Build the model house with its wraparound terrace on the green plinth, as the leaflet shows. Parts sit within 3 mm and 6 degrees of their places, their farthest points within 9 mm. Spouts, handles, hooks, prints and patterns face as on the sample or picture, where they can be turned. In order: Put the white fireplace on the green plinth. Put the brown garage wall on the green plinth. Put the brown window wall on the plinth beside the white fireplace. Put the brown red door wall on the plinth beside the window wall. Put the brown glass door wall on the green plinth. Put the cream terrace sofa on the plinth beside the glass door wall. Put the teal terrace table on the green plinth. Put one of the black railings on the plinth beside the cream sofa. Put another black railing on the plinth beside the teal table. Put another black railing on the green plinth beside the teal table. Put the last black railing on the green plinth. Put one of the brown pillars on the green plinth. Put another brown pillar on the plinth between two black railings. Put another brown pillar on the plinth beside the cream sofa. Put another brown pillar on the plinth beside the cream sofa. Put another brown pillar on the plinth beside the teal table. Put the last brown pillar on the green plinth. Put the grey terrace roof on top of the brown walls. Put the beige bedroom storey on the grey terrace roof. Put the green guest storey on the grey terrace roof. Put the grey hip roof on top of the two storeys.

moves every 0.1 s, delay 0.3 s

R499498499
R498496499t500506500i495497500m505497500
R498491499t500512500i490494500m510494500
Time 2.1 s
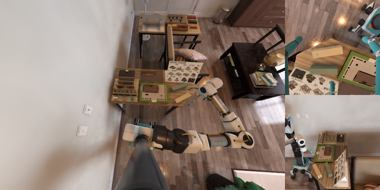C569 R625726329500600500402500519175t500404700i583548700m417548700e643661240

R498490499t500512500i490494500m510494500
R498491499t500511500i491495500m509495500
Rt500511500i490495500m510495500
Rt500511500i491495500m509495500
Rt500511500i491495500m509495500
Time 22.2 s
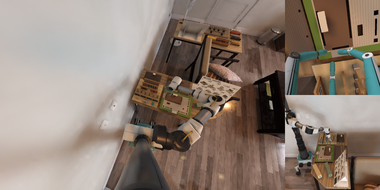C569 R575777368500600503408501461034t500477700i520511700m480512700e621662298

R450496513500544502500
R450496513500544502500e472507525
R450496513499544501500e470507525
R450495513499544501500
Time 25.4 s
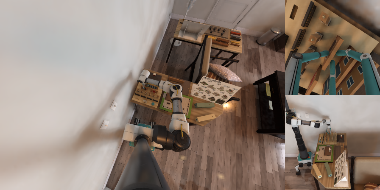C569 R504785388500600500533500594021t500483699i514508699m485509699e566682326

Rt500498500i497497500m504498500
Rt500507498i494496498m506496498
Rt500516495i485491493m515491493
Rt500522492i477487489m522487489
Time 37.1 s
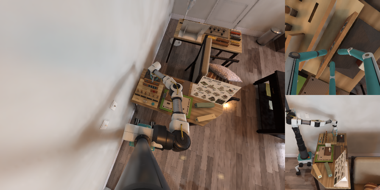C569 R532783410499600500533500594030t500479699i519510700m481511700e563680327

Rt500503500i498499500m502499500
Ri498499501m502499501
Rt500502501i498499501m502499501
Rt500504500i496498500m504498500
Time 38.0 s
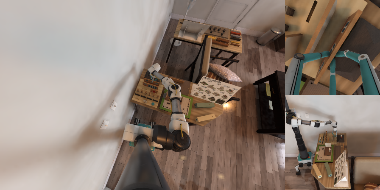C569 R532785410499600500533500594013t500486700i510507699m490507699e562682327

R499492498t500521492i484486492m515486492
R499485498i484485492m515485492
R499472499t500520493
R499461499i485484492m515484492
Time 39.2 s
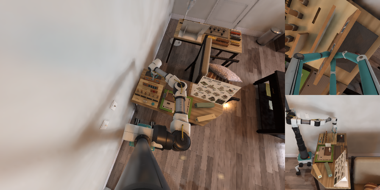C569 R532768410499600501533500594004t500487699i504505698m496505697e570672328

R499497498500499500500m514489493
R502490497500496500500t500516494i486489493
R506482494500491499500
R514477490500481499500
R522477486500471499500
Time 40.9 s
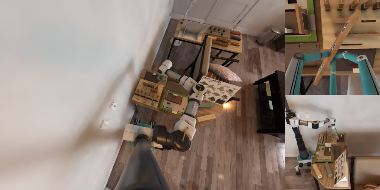C569 R558757395502600501428500569004t500487699i504505698m496505697e602662316

R533494479499455498500
R533494479498455498500e525493477
R533495479498455498500e524492477
R533495479498455498500e523492477
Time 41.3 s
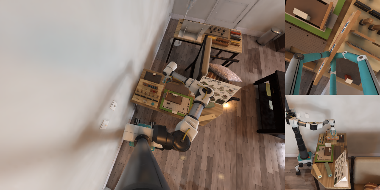C569 R569756389502600501404502529004t500487699i504505698m496505697e611660309

R533495479498455499500e522494477
R534494480498455499500e521494477
R533496479498456499500
R533499479498456498500
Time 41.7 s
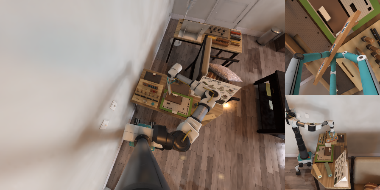C569 R579755383504600501402504481004t500487699i504505698m496505697e618658302

R532504478498457498500
R531511479498458498500
R528523479499461499500
R525534479499464499500e512511481
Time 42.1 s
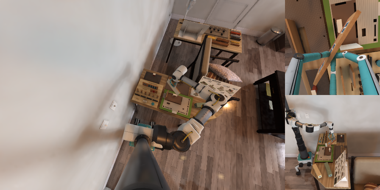C569 R590755377504600501421504439004t500487699i504505698m496505697e624657295

R519545481499471499500e507516487
R513550484499479499500e502518494
R506549488499487499500
R502542492500493499500
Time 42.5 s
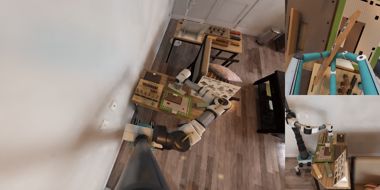C569 R599762371505600501452504412004t500487699i504505698m496505697e628660289

R500528494
hold
R499504498
hold
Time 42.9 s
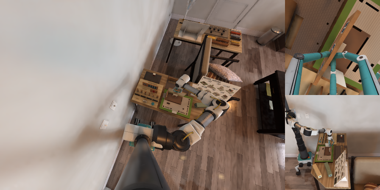C569 R601778368505600501467503406004t500487699i504505698m496505697e627666289

hold
hold
hold
hold
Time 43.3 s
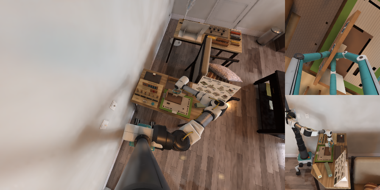C569 R601780368506600501467503406004t500487699i504505698m496505697e627666289

R498498500
hold
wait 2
R498498498
R497498496
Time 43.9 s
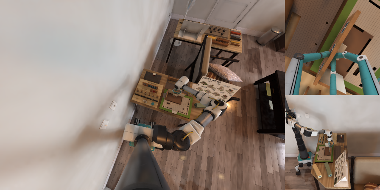C569 R601780368506600502467503406004t500487699i504505698m496505697e627666289

hold
R498499497
R498500498
R498501499
R498501499
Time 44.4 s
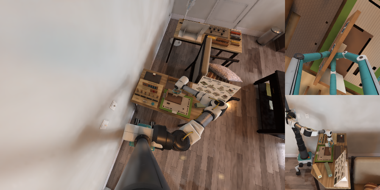C569 R601779367506600502467503406004t500487699i504505698m496505697e627666289

R499502499
R499502499
R499503499
R499502499
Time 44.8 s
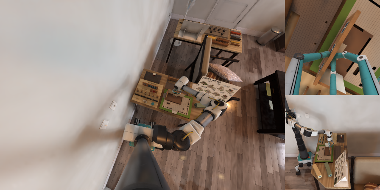C569 R601780367506600502467503406004t500487699i504505698m496505697e627667289

R499503499t500520492i481487490m518487490
R499505500t500530487i470480482m530480482
R499508500t500531486i468479480m532479480
R498510500t500531486i467478479
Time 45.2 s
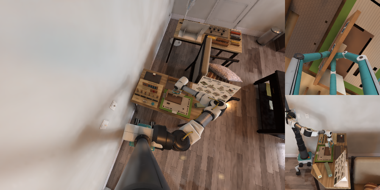C569 R601781367506600502467503406004t500487699i504505698m496505697e627667289

R498512500
R497512499
hold
hold
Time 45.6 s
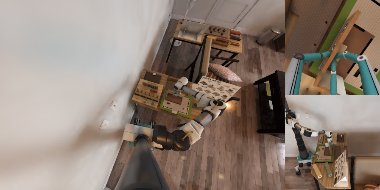C569 R601783368506600502466504406004t500489698i504506697m497506697e627668291

R499507498
hold
hold
R499503499
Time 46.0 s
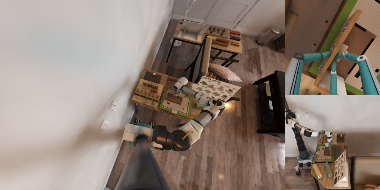C569 R602784369506600502467504406004t500489697i504506697m497506697e627669291

R499499499500500500500t500523491i475482486m524482486
R499498499t500508497i491494496m509494496
Rt500499500i501500500m499500500
Rt500499500i501500500m499500500
Rt500499500i501500500m499500500
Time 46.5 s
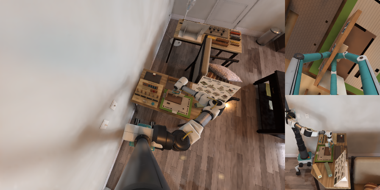C569 R601783368506600502467504406005t500489698i504506697m496507697e627669290

Rt500498500i501500500m499500500
Rt500494500i507503500m493503500
Rt500486501i516507501m484506501
Rt500489501i515506501m484505501
Rt500495501i509502501m491503501
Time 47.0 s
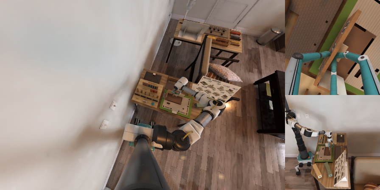C569 R601783368506600502467504406011t500485698i507508698m494508698e626669290

hold
Rm499500501
hold
hold
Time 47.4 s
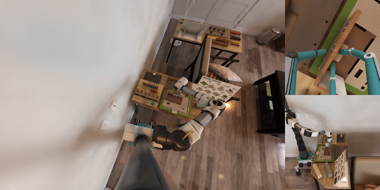C569 R601783368506600502467504406040t500474699i523513699m477514699e626669290

R498491498
R497484496
R497475496
R497472497500502500500e505486496
R493475499500508500500
R488482501501515501500t500502500i498499500m502498500
